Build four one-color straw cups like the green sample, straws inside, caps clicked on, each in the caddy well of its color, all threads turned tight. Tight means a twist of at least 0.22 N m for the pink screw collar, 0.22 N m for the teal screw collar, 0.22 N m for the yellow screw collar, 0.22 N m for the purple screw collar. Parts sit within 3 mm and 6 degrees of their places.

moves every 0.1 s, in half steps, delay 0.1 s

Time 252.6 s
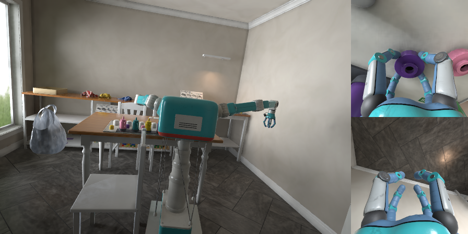C511 R735580680500600499532501595031t500478623i522500623m500522623r478500623e678531636 L494621710500600500513500599052t500532622i532500622m500467623r467500623e428553684

L497416493500494500500e490452497
L493402483500484500500
L491398471500470500500
L483406457500452500500
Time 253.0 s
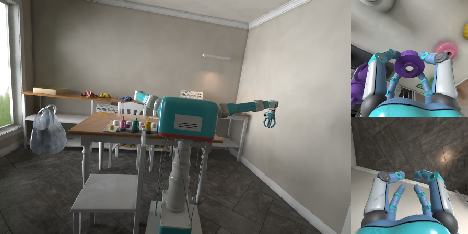C511 R735580680500600499532501595031t500478623i522500623m500522623r478500623e678532636 L494605709500600500507500600052t500532622i532500622m500467623r467500623e426543683

L477422442499436498500
L475444435499428498500
L474460433498424501500
L475474430498422501500
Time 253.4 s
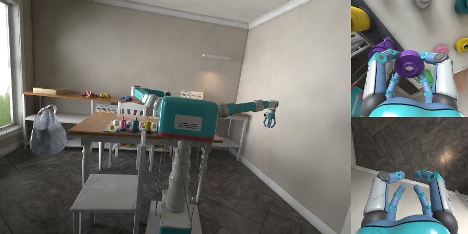C511 R735580680500600499532501595031t500478623i522500623m500522623r478500623e678532636 L488587695500600501456500590052t500532622i532500622m500467623r467500623e417531675

L476486432500424500500e467472466
L477506440499434498500
L482522453497446499500
L489528472498468501500
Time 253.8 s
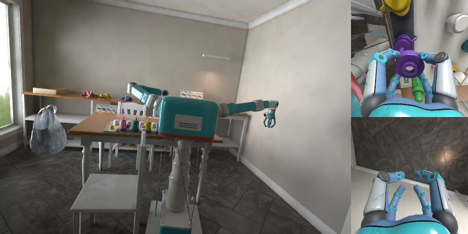C511 R735580680500600500532501595031t500478623i522500623m500522623r478500623e678531636 L483586682500600500417500556052t500532622i532500622m500467623r467500623e411528669

L496524489500486500500
L500512496
hold
L500498500
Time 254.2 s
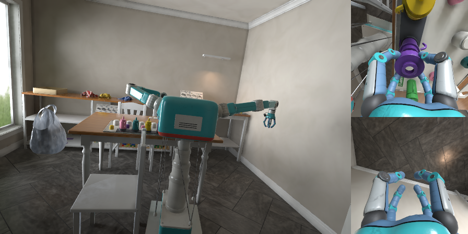C511 R735580680500600499532501595031t500478623i522500623m500522623r478500623e678531636 L482591679500600500411500546052t500532622i532500622m500467623r467500623e410530669

L500498500
hold
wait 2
L497506499
L496514500
